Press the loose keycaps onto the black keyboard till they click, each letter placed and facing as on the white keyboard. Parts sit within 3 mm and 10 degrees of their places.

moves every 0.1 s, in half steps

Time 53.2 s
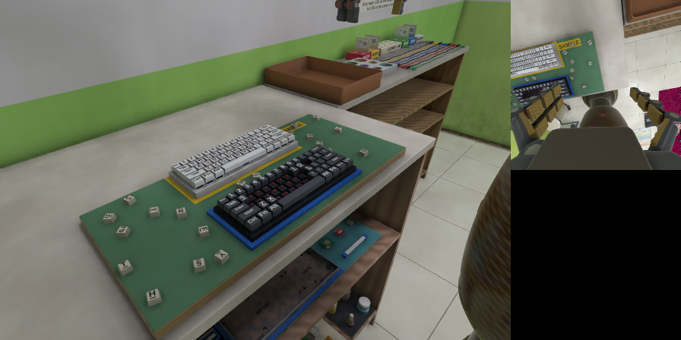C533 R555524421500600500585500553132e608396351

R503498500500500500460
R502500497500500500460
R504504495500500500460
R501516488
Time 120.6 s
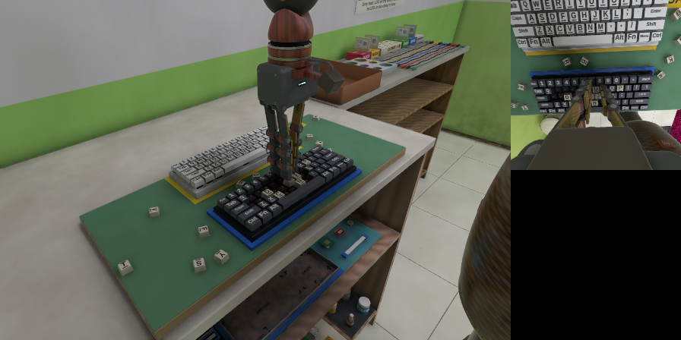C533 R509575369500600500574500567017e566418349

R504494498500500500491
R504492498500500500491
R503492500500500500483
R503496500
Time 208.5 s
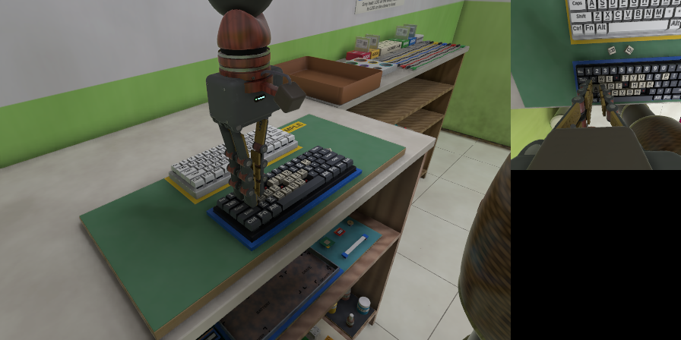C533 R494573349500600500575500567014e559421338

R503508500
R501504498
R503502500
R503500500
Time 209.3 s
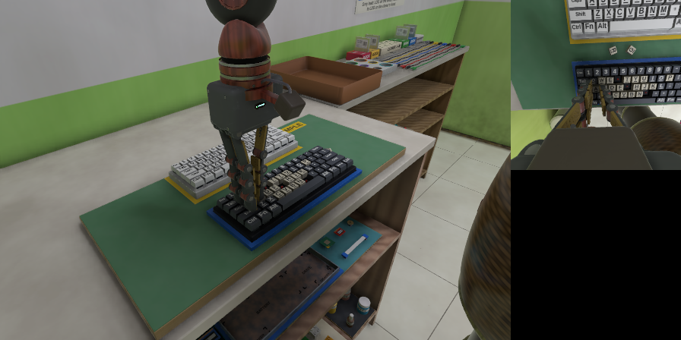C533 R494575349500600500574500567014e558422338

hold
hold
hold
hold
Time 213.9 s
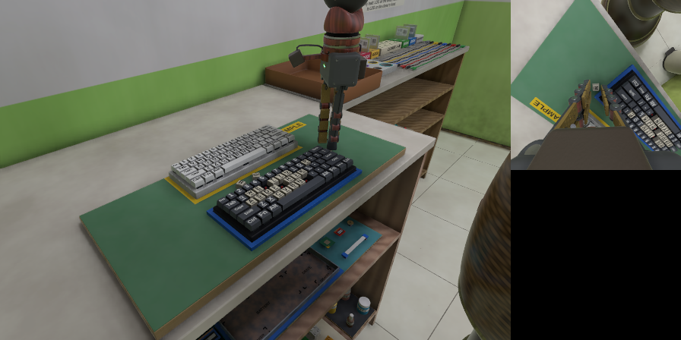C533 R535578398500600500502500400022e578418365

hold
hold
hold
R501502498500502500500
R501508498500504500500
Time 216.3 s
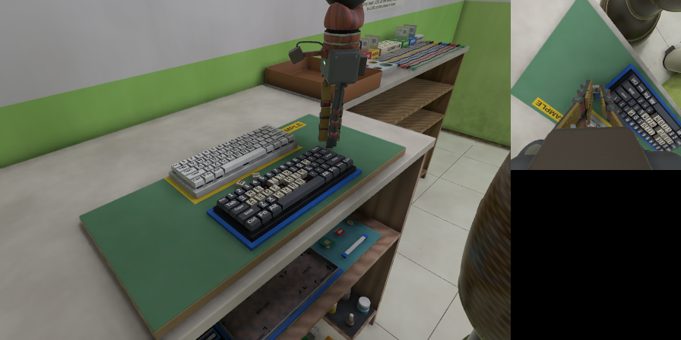C533 R535574398500600500500500400014e579417364

R501452493500480500500
R499470489500462500500
R492486484500440500500
R489494479500422500500
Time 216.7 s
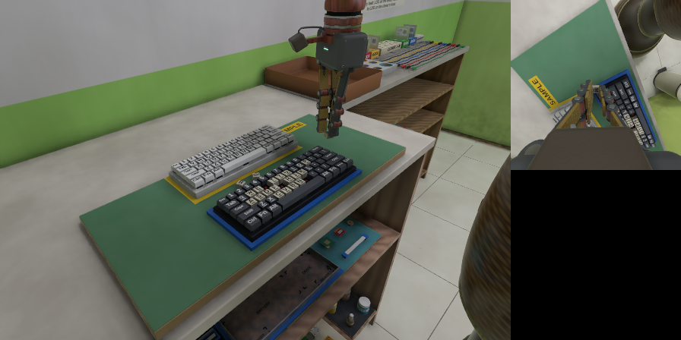C533 R534569395500600500535500406014e582413360

R490498474500414500500
R489496471500412500500
R489496471500412500500
R488496473500412500500
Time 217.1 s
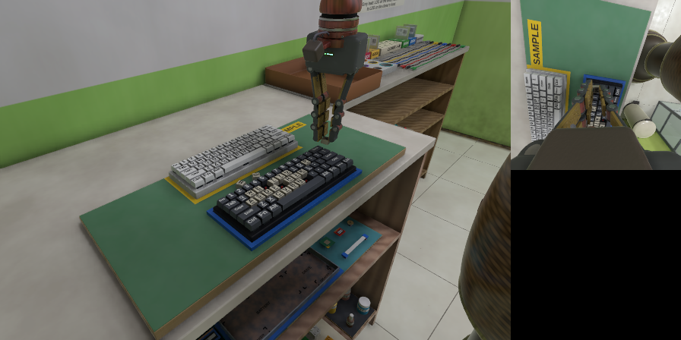C533 R531569389500600501586500448014e581413357

R488498473500412500500
R487498472499410502500
R488496470499412502500
R489496471500412500500
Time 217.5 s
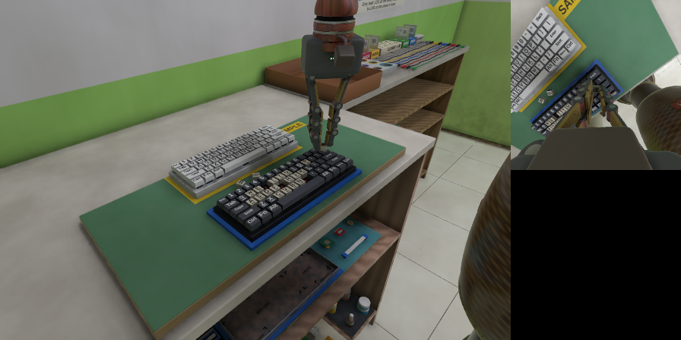C533 R527569383500600501599500513014e579412354

R489496471500412500500
R488498473498412499500
R488498473500412500500
R487498472499412502500
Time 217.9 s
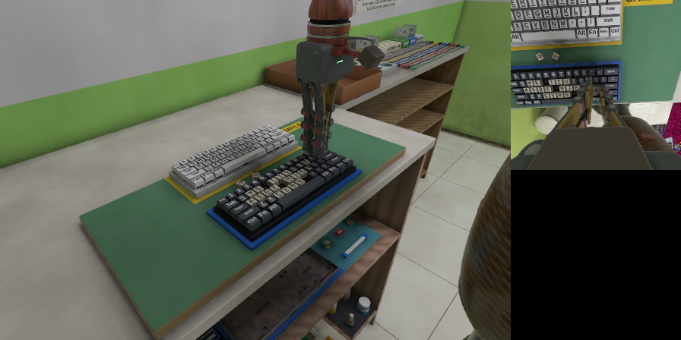C533 R524569377500600501569500572014e577412351

R488496470499412502500
R489496471500412500500
R489496471500410500500
R487496472500410500500
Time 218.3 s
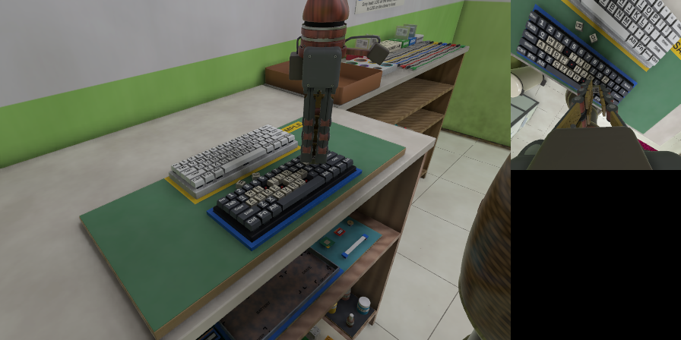C533 R521569371500600500508500600014e576412348

R487496472500412500500
R488498473500414500500
R490498477499418502500
R494498482499428502500
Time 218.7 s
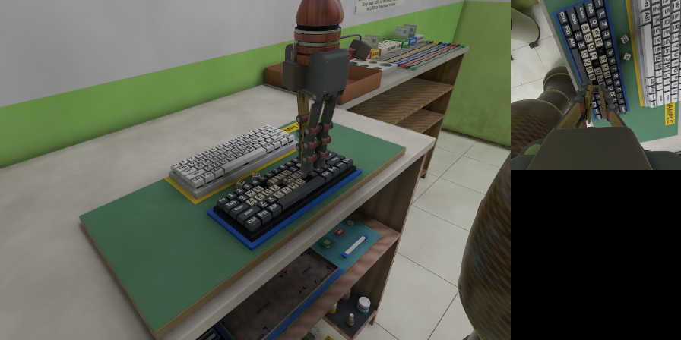C533 R518569365500600500448500585014e574413346

R497502488500452500500
R501510493500474500500
R501512498
R503512500
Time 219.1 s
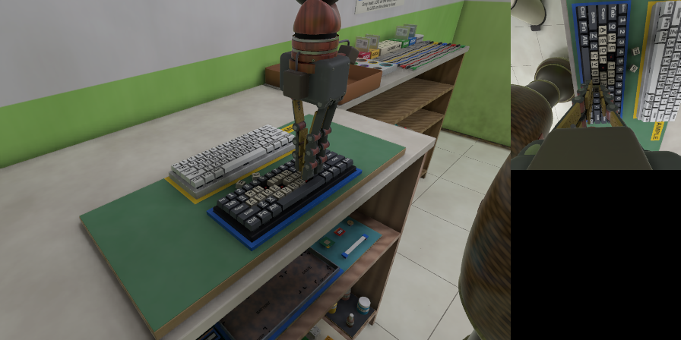C533 R517572364500600500433500575014e572414346

R503510500
R504510498500500500500
R504506498
R503504500
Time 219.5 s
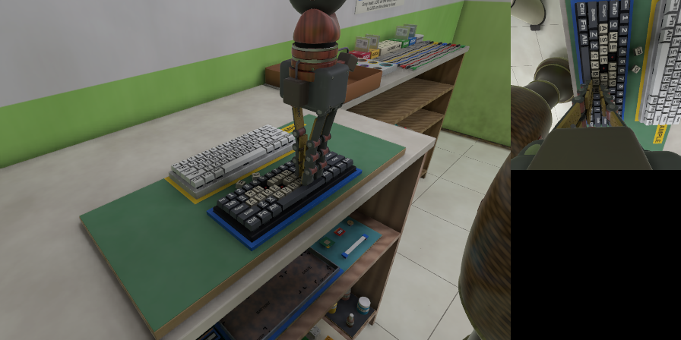C533 R518575364500600500433500575014e571416346

hold
hold
R503498500500500500503
Re483494505
hold
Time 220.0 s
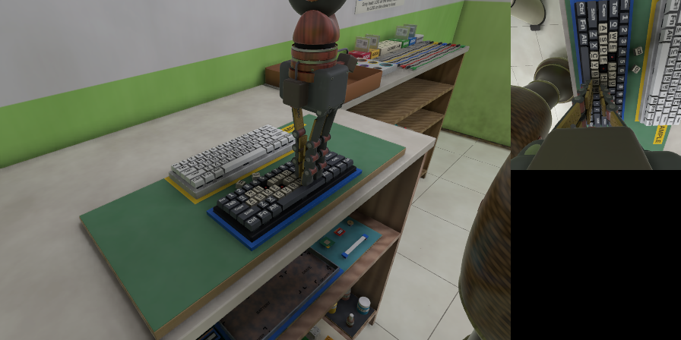C533 R518575364500600500433500575014e570416346

Re489496504
hold
hold
hold
hold
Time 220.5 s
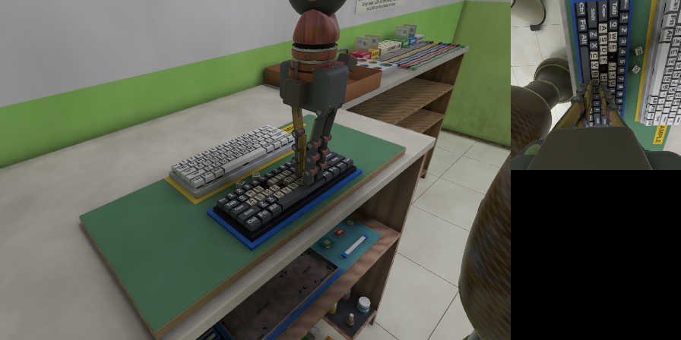C533 R517575364500600500433500575016e569415347

R503494500500500500483
R503492500
hold
R504496501
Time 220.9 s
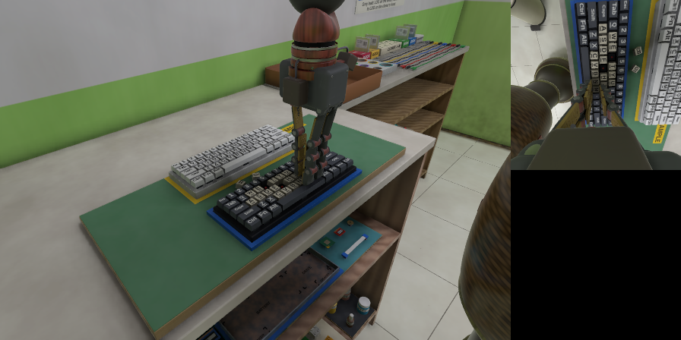C533 R517574364500600500433500575015e570415347

hold
hold
hold
hold
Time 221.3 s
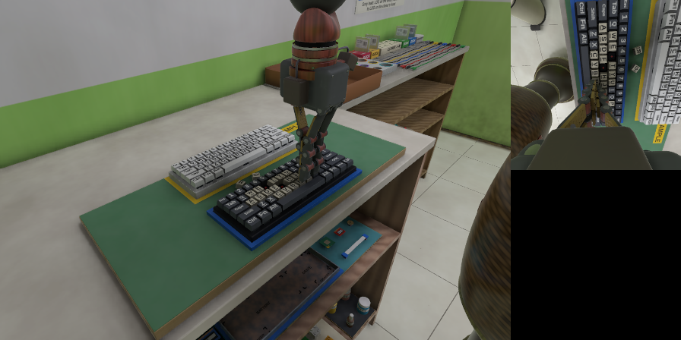C533 R518574364500600500433500575000e570415347

hold
hold
R503508500
R503518500
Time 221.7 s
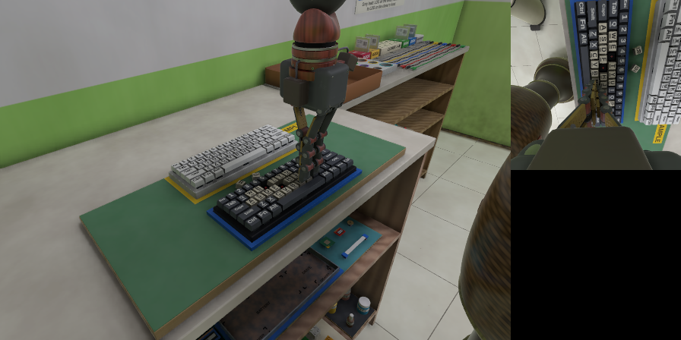C533 R518575364500600500433500575000e569415347

R503522500
R503528500
R503532500
hold
